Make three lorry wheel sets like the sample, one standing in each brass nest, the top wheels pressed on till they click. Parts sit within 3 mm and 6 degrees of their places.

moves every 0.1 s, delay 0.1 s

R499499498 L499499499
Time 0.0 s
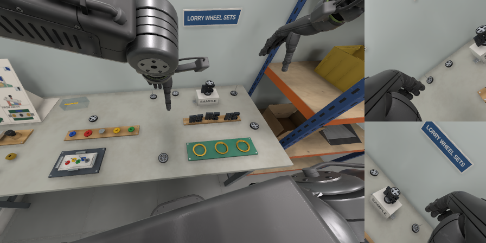C552 R571545345500600500476500597081t513490603i518589604m503590605r489590602l476588586e620524266 L488560322500600500525500403080t513510603i518411604m503410605r489410602l476412586e427492269

hold
Li501500500r500509501l500502501
Lm501500500r500536496l502520506
Li502500500m502500500r502553473l505545497
Lr502543457l506551473
Lr502519463l503531461
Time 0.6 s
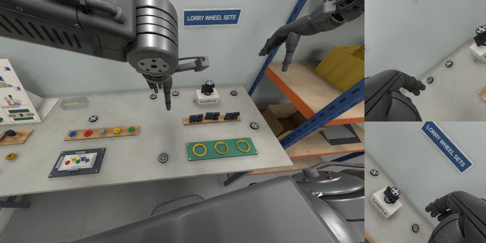C552 R571545345500600500476500597081t513490603i518589604m503590605r489590602l476588586e620524266 L488560322500600500525500403080t513510603i519411604m505410605r490458587l480448589e427492269

Ll501509471
Ll500500487
Lr500499496l501500495
hold
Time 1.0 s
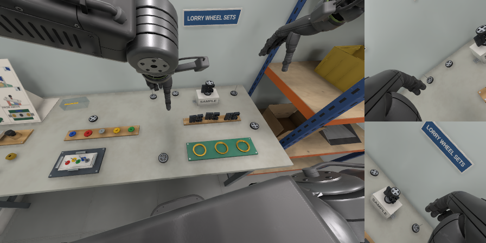C552 R571545345500600500476500597081t513490603i518589604m503590605r489590602l476588586e620524266 L488560322500600500525500403080t513511603i520411604m505410605r491467559l482468552e427492269

Ri501500500r500491501l500498501 Lr500500498
Rm501500500r500464495l502480506 Lr500500499
Ri502500500m502500500r502447473l505455497
Rr502458456l506449473
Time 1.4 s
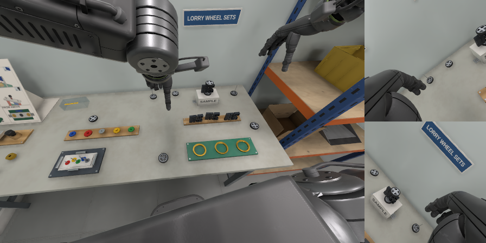C552 R571545345500600500476500597081t513490603i519589604m504590605r489564601l478575591e620524266 L488560322500600500525500403080t513511603i520411604m505410605r491466556l482467550e427492269

Rr502481463l503469461
Rl502491469
Rl500500489
Rr500501496l501500496
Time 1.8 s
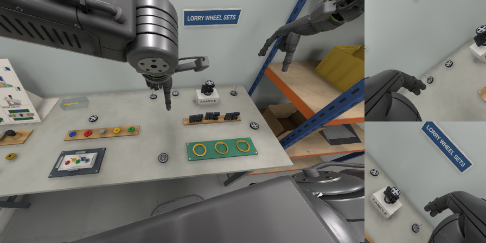C552 R571545345500600500476500597081t513489603i520589604m505590605r491533559l482533553e620524266 L488560322500600500525500403080t513511603i520411604m505410605r491466556l482467550e427492269

R499502499r500500498 L499502498
R499508499e500508501 L499508498e501509501
R499516499r500500499e500517500 L499517498e501517501
R500525499e500526501 L500526499e501525501
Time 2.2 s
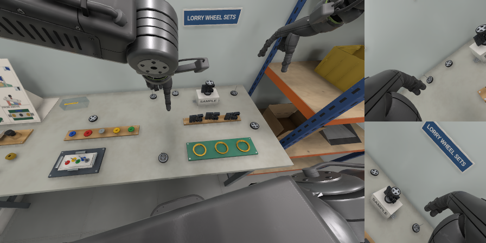C552 R570546345500600500476500597081t513489603i520589604m505590605r492533556l482532551e620524266 L488560322500600500525500403080t513511603i520411604m505410605r491466556l482467550e427492270

R500532499e501532501 L500533499e501530503
R500532499e501532501 L499533499e501531502
R499531498e501531500 L499531499e500531502
R499529498e500530500 L499529499e500529501
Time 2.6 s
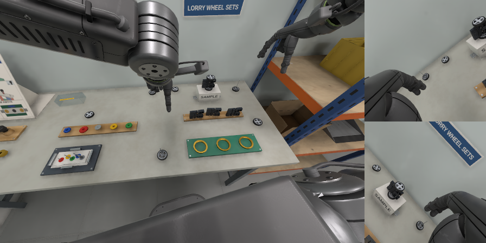C552 R571547345500600500476500597081t513489603i520589604m505590605r492533556l482532551e621525266 L488561322500600500525500403080t513511603i520411604m505410605r491466556l482467550e427492270

R499528498e500529500 L499528498e500529501
R499527498e500528500 L499527498e501528500
R499525499e499527500 L500526499e500528500
R499521499e498524500 L500521499e500527498
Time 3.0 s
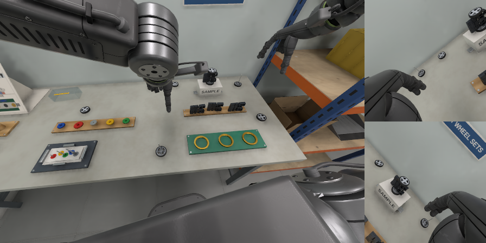C552 R571547345500600500476500597081t513489603i520589604m505590605r492533556l482532551e621525266 L488561321500600500525500403080t513511603i520411604m505410605r491466556l482467550e427492270

R499513499 L499514499e500520498
hold
hold
hold
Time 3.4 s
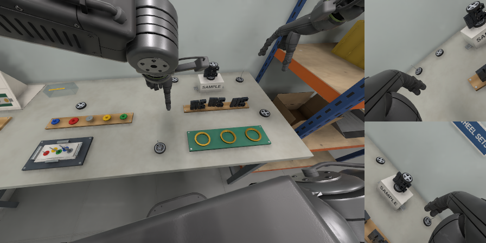C552 R570545345500600500476500597081t513489603i520589604m505590605r492533556l482532551e620523266 L488560322500600500525500403080t513511603i520411604m505410605r491466556l482467550e427492269

hold
B502500501
B509499504
R499500499 B517499508
B518499508
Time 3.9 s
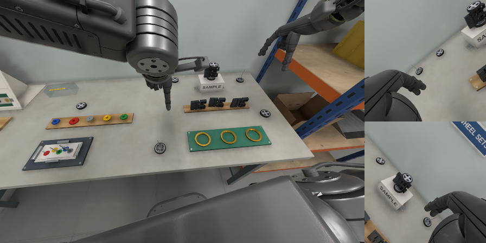C552 R570545346500600500476500597081t513489603i520589604m505590605r492533556l482532551e619523269 L488559322500600500525500403080t513511603i520411604m505410605r491466556l482467550e426492272

hold
hold
hold
hold
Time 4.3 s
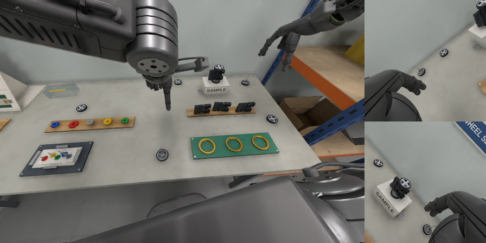C553 R571545345500600500476500597081t513489603i520589604m505590605r492533556l482532551e621524265 L488560321500600500525500403080t513511603i520411604m505410605r491466556l482467550e427492268

R499501501
hold
hold
hold
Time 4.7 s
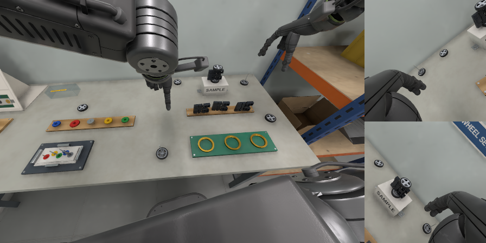C553 R571545345500600500476500597081t513489603i520589604m505590605r492533556l482532551e620524265 L488560322500600500525500403080t513511603i520411604m505410605r491466556l482467550e427492269

L499499499i500501500
L496502507t500495501i500506501m500505500
L492506518500501500500
L487510529500502500500t500496501m500505500
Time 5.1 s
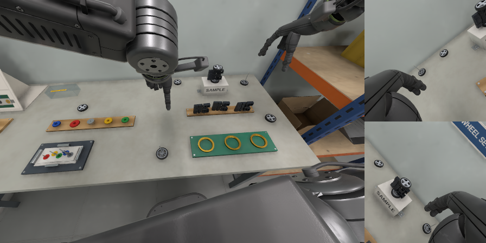C552 R571545345500600500476500597081t513489603i520589604m505590605r492533556l482532551e620524266 L488560323500600500525500403080t513508604i520415605m505413605r491466556l482467550e427493271

L483513539500503500500t500494501i500503500m500501500
L480515547501504500500t500499500i500501500m500501500e492521519
L477518554501505500500i500499500m500501500e493524521
L475519558501505500500e494527522
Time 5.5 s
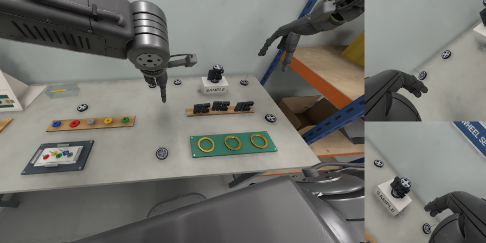C552 R571545345500600500476500597081t513489603i520589604m505590605r492533556l482532551e620524266 L483564335500600499521499402074t513503605i520418605m505416605r491466556l482467550e424499276

L475520560501505500500e496530524
L475520560501505500500e494537526
L474520561501505500500e495542528
L474520561501504500500
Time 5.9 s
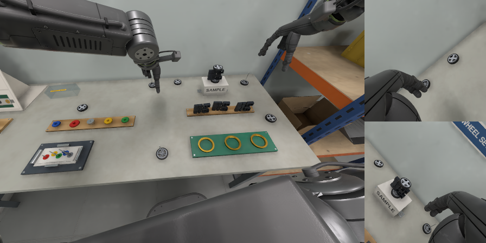C552 R571545345500600500476500597081t513489603i520589604m505590605r492533556l482532551e620524266 L475570354500600499516499401075t513505604i520417605m505417605r491466556l482467550e422510284

L474520561501504500500
L474520560501505500500
L475520559502505500500
L476518555502504500500
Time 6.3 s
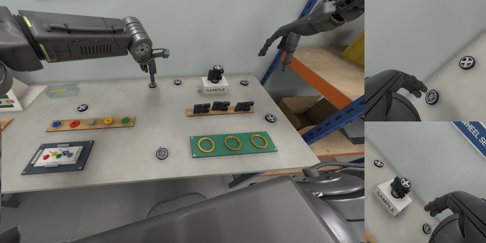C553 R571545345500600500476500597081t513489603i520589604m505590605r492533556l482532551e620524265 L468577374500600499511499401075t513505604i520417605m505417605r491466556l482467550e425523292

L479516548502504500500
L483513539
L487510530501502500500
L491507520
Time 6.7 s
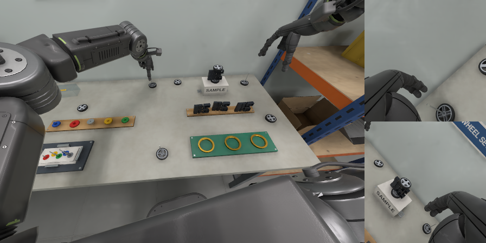C553 R571545345500600500476500597081t513489603i520589604m505590605r492533556l482532551e621524265 L462582389500600499507499400075t513505604i520417605m505417605r491466556l482467550e432535297

L494504513501501500500
hold
hold
hold
